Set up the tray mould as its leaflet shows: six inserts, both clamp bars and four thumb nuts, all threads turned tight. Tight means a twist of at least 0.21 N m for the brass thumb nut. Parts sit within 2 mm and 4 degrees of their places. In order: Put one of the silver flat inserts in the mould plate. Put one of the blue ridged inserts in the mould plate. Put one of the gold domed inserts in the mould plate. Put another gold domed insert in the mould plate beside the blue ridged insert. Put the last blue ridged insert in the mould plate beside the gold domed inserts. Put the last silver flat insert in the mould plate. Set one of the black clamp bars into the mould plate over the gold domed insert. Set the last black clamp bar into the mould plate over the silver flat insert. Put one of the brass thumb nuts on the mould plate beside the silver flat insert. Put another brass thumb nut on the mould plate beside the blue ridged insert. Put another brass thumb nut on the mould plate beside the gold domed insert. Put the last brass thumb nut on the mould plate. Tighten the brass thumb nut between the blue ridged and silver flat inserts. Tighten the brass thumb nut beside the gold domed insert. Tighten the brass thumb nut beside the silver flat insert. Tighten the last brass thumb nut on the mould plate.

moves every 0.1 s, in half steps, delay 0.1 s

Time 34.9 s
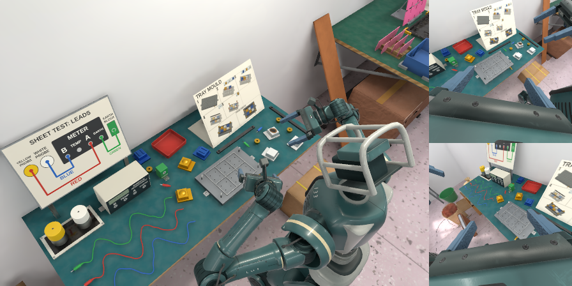C550 R578747472416553489488500599110e659769520 L544742419498560580599513492110e505760337

hold
B500502498
B501506493
B502511486
B503517479
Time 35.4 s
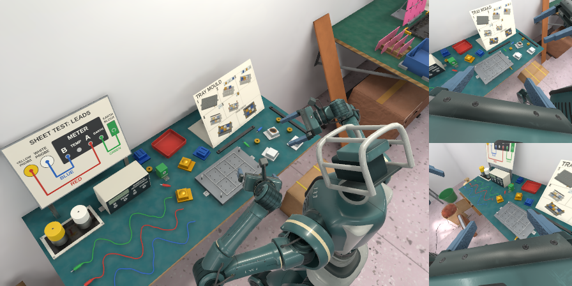C550 R578747472416553490489500599110e660769519 L543741419499560580599513491110e503760337

B503522472
B504526467
B505530462
B505533458
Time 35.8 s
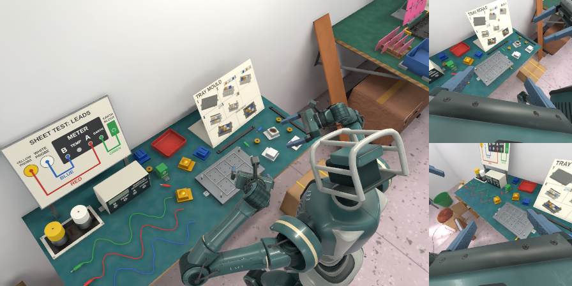C550 R577747470415553498497500600110e662769511 L538741420506560580598513483110e492759342

B506535455
B506537454
B507537454
B506536455
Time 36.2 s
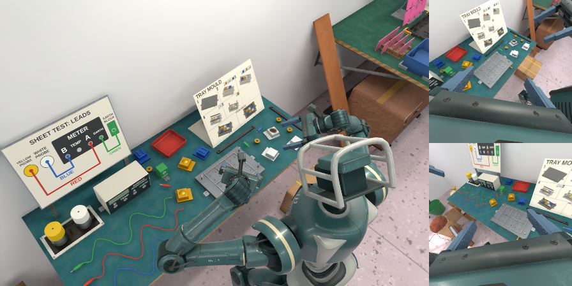C550 R575747467416553509511500599110e665769497 L529742423517560578594513470110e475759351

B506534456
B505532459
B505529463
B504525468
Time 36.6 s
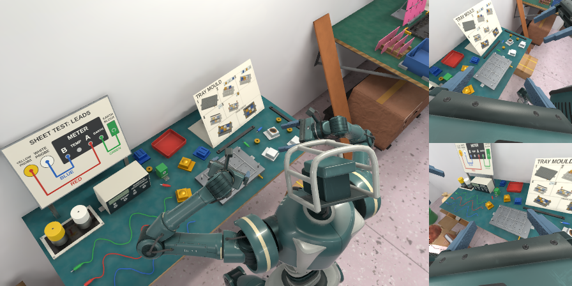C550 R573747465418553520523500597110e666769482 L522742427527560575590513458110e458760363

B503521474
B502516480
B502510487
hold
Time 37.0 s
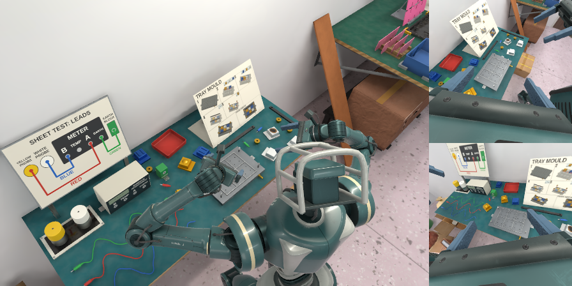C550 R571747463419553525530500595110e665769473 L518742429532560573587513452110e449760371

hold
hold
hold
hold
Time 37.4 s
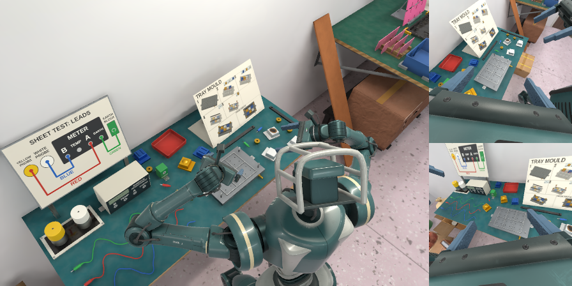C550 R572747463419553526531500595110e665769472 L518742430532560573586513451110e448760372

hold
hold
L510514512500500500460
L523528528500502498460
L533538539498502498460
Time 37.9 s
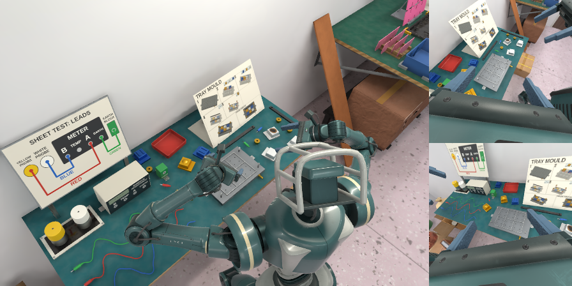C550 R571747463419553526531500595110e665769472 L519743431532560573586513451101e448760373

L536542544498502498468
L541548548
L544552551500502498500
L544552553500502498500
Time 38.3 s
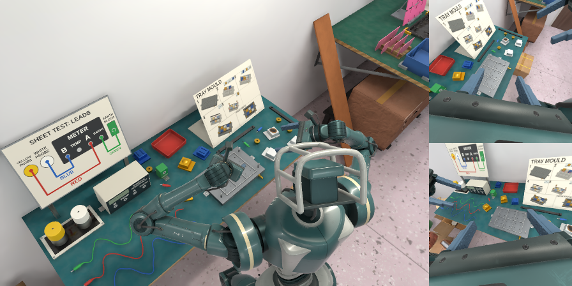C550 R571747463419553526531500595110e665769472 L528753441534561572586511450065e450763383

L544552555498502498500
L544552555498502498500
L544554555500502498500
L544554555500502498500
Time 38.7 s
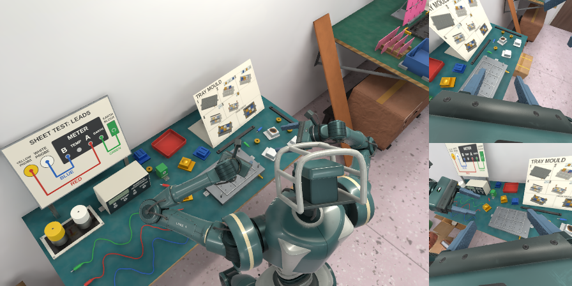C550 R571747463419553526531500595110e665769472 L537764453536562570585509449064e456770395

L544552555500502498500
L546552555498502498500
L544552555497502496500
L545554557
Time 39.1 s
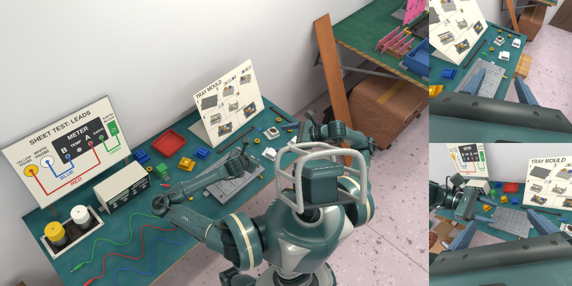C550 R571747463419553526531500595110e665769472 L547776465538562569584507447064e463778405

L545554557500502498500
L545554557500502498500
L542554555500502498500
L542552555500502498500
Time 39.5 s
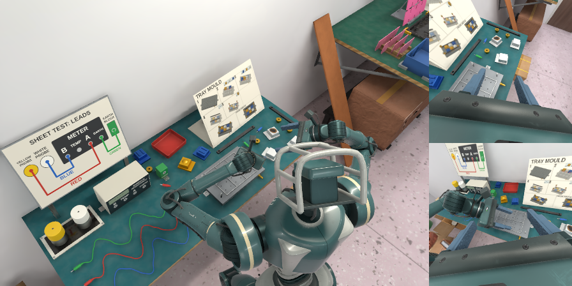C550 R571747463419553526531500595110e665769472 L557787477540562568584506446064e471785412

L545554557498502498500
L545554557497502496500
L545554557
L543552557500502498500e543514523
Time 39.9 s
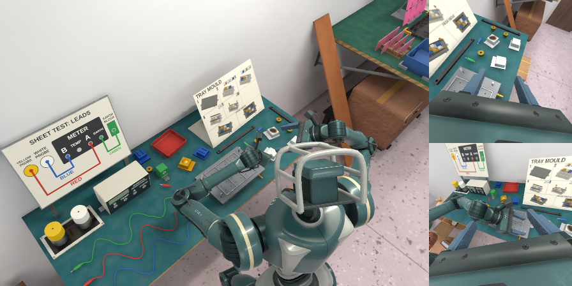C550 R571747463419553526531500595110e665769472 L566799489542563566583503444064e481791417

L543552557500502498500
L543552557500502498500
L543554557498502498500
L538550552
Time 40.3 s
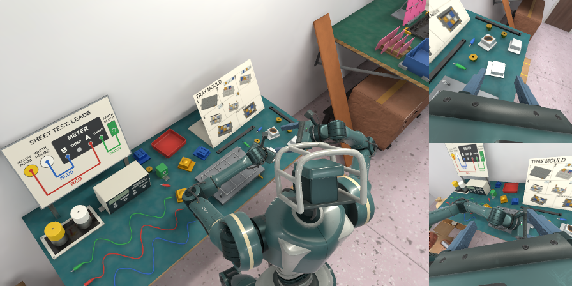C550 R571747463419553526531500595110e665769472 L576810500543563564582502443064e491794422

L533542547500500498500
L529536539499500496500
L524530534
L512518520
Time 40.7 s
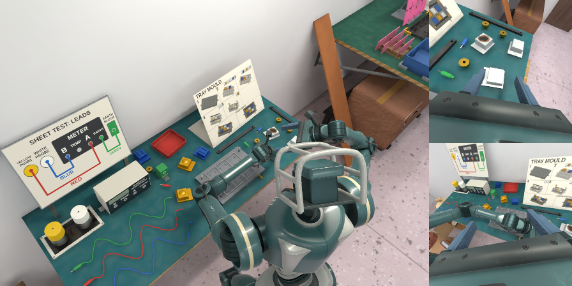C550 R571747463419553526531500595110e665769472 L583819509545563563582500442064e501796426

L503506508
hold
hold
L502518510
L504538522500498500500
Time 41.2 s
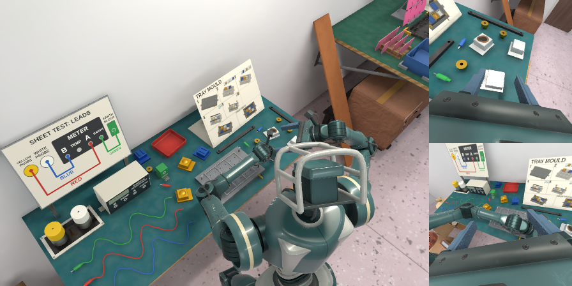C550 R571747463419553526531500595110e665769472 L585821511545563563582500442064e504796427

L507550525500496500500
L508548521
L507542517
L506534513
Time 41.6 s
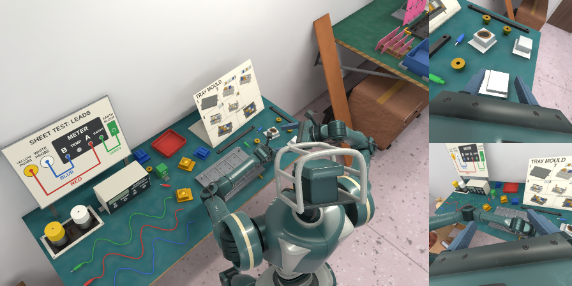C550 R571747463419553526531500595110e665769472 L586830516544563564583500444064e509798427

L503520508
hold
hold
hold
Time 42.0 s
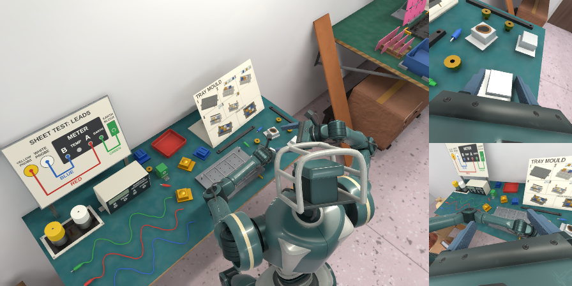C550 R571747463419553526531500595110e665769472 L587834517544563564583500444064e511799427

L500500500500500500460
L500500500500500500460
L500500500500500500460
L500500500500500500460
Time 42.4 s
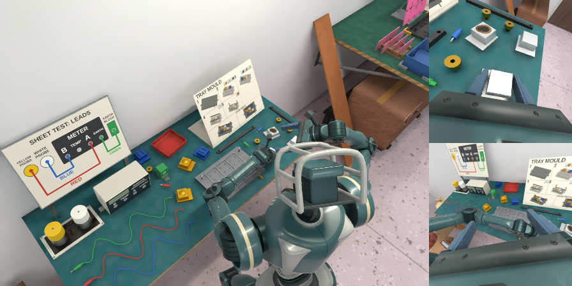C550 R571747463419553526531500595110e665769472 L587834517544563564583500444049e511799427

L500500500500500500490
L500500500500500500490
L500488500500500500490
L500470500
L500450498
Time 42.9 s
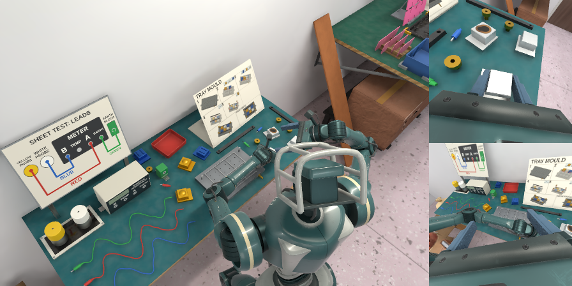C550 R571747464419553526531500595110e665769472 L587834517544563564583500444047e511799427

L495438497
L480438489500502500500
L456442479500506500500
L431458468500508500500
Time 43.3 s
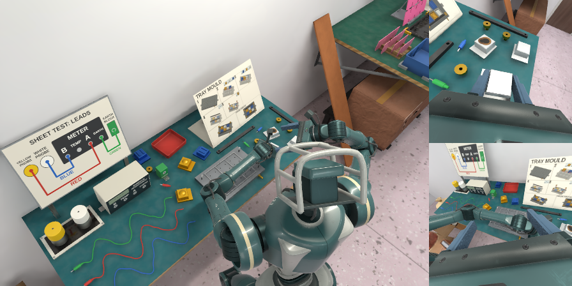C550 R572747464419553526531500595110e665769472 L585822516544563564582500443047e507795428

L414470461500510500500
L405482458500510500500
L405486456500512500500
L404492454500512500500
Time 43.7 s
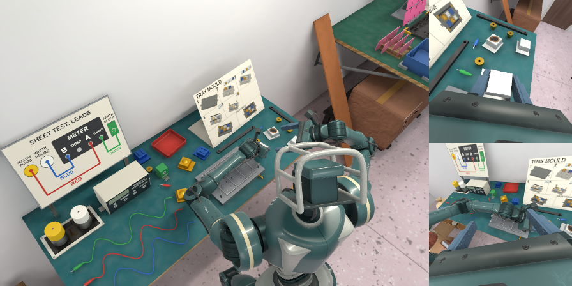C550 R571747463419553526531500595110e665769472 L568815509548563561579500438047e490793422

L403494456500512500500
L403498456498512500500
L405500456498512500500
L409506457500510500500e442486435
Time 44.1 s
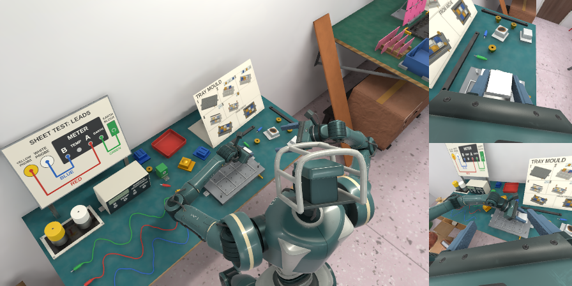C550 R571747463419553526531500595110e665769472 L548814499553563557573500432047e473792409

L416516462500510500500e452492437
L438526472500508500500e469500453
L465534486e487508472
L487530494e498510486
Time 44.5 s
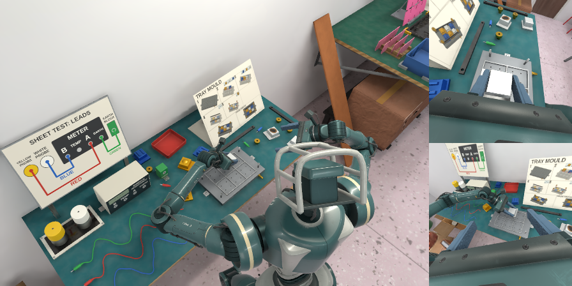C550 R571747463419553526531500595110e665769472 L531817492557563553568500427047e463790397

L496516499e501506494
Le500500498
hold
hold
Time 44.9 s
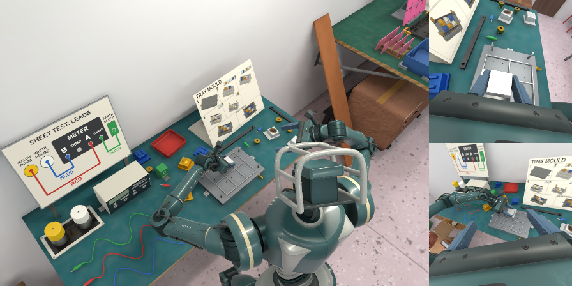C550 R571747463419553526531500595110e665769472 L529821491557563553568500426047e463791395

L500508500
L500518500
L500524500
L498522500
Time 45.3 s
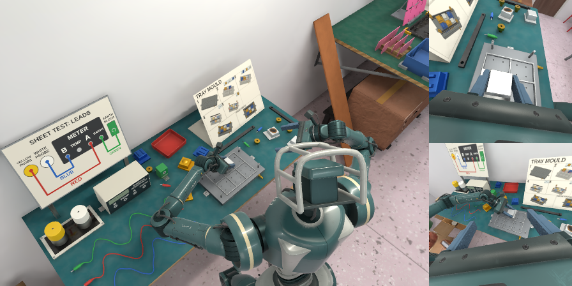C550 R571747463419553526531500595110e665769472 L529824491557563552568500426047e463792395

L498518500
L500514500
L500512500
L500510500
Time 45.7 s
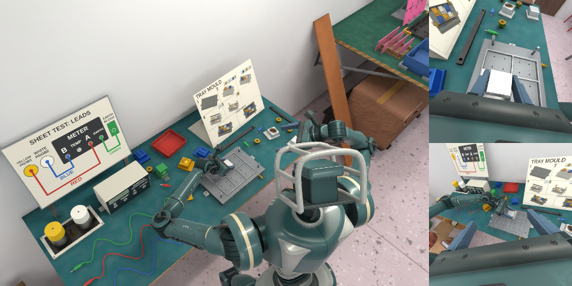C550 R571747463419553526531500595110e665769472 L529828491557563553568500426047e464794395

L500510500
L500510500
hold
hold
L500500500
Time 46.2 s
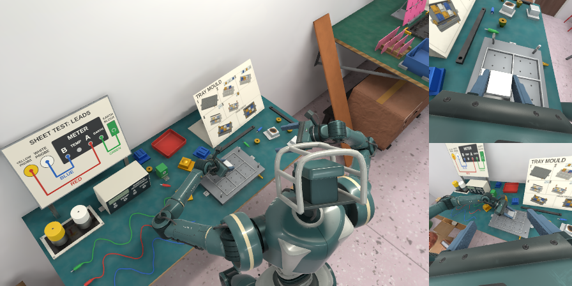C550 R571747463419553526531500595110e665769472 L529829491557563553568500426047e464794394

hold
hold
hold
L500500502500500500510
L500500502500500500506
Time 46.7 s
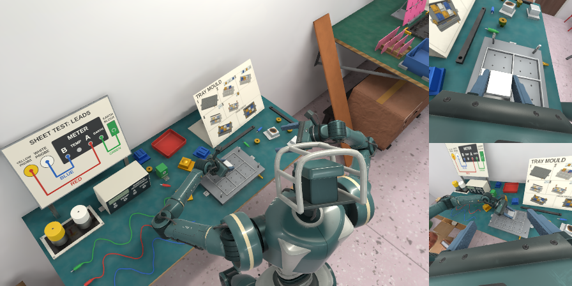C550 R571747463419553526531500595110e665769472 L529829491557563553568500426047e464794394

hold
hold
L500494498
L502476498
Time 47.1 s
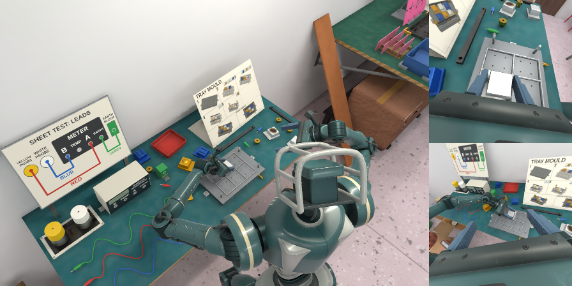C550 R571747463419553526531500595110e665769472 L529829491557563553568500426053e464794395

L498458500
L487448508500498500500
L469452520500492498500
L442474539500486498500
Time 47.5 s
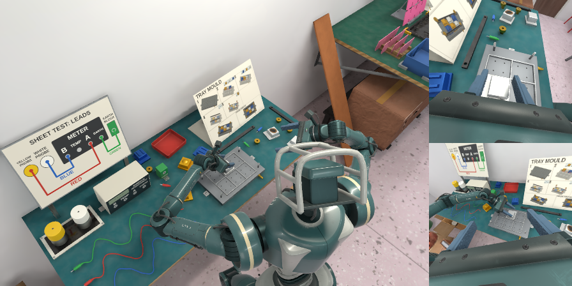C550 R571747463419553526531500595110e665769472 L527820492556563553569500427053e463791395

L424494552500482500500
L418506555500480500500
L420510553500480500500
L422514551502482500500
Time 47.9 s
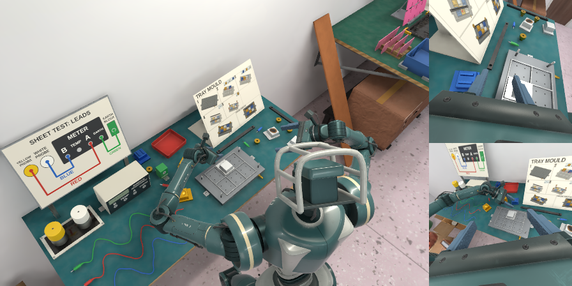C550 R571747463419553526531500595110e665769472 L511819503549563560578499437053e463789397

L431514545502484500500
L445512534500486500500
L461506523500490502500
L482504511
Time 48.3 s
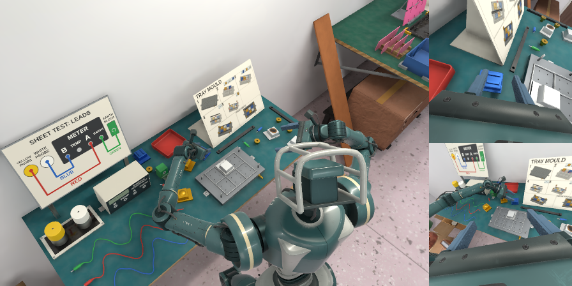C550 R571747463419553526531500595110e665769472 L498821511543563565584499446053e465789400

hold
hold
L505518505500500500511
L508534511
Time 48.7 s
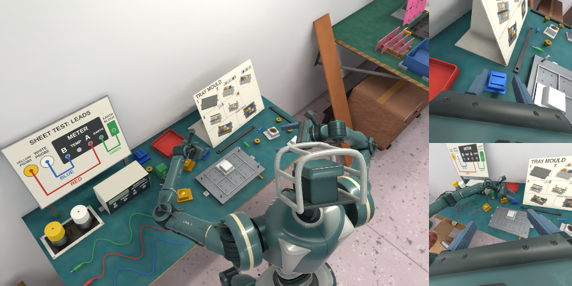C550 R571747463419553526531500595110e665769472 L497822512542563566584500446053e465789401

L511544514500498500500
L509540515
L508538513
L506530511
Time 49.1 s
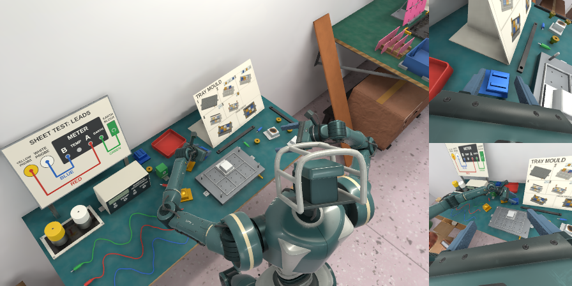C550 R571747463419553526531500595110e665769472 L499831515541563566585500447064e468792403

L503518506
hold
hold
L500500500500500500460
L500500500500500500460
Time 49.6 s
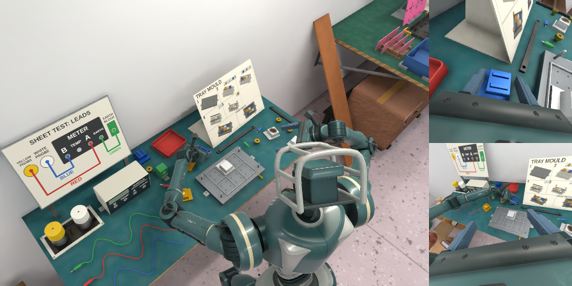C550 R571747463419553526531500595110e665769472 L499834516541563566585500447064e471794405

L500500500500500500460
L500500500500500500460
L500500500500500500490
L500500500500500500490
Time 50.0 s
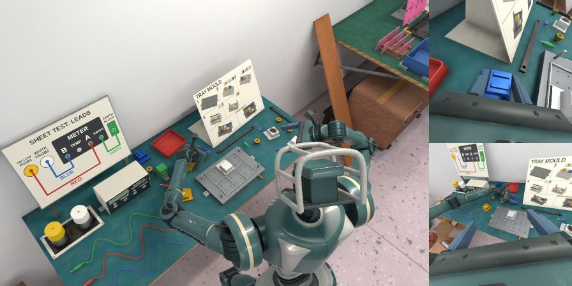C550 R571747463419553526531500595110e665769472 L499834516541563566585500447047e470794405

L500496500500500500490
L500480500
L500460500
L504442499
L513438496500502500500
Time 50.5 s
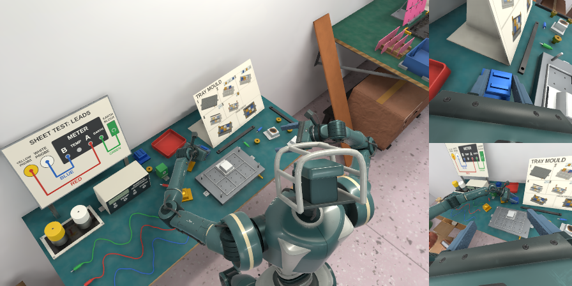C550 R571747464419553526531500595110e665769472 L499830516541563566585500447047e469792404

L536440487500508500500
L563452479500512500500
L588468470500516500500
L600482466500520500500
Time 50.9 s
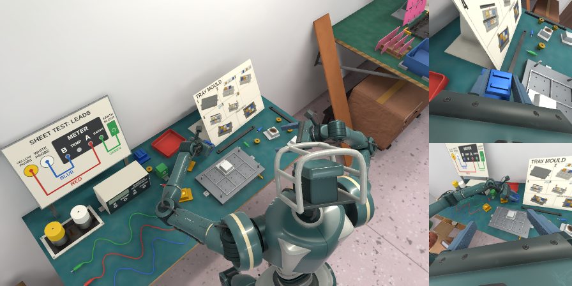C550 R571747463419553526531500595110e665769472 L507818513544563564582500443047e467788405

L605494463500520500500
L603502463500520500500
L595510465500518500500
L580520471500516500500
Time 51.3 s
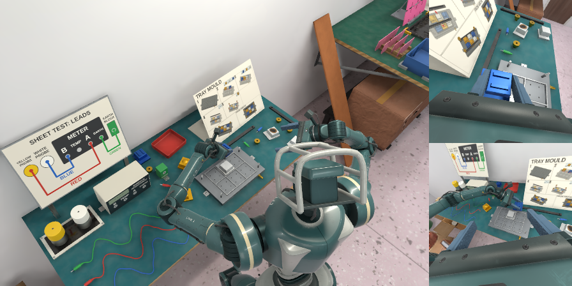C550 R571747463419553526531500595110e665769472 L528816506552563557574501432047e469789406

L551530481500510498500
L523534492
L506524497500502500500
hold
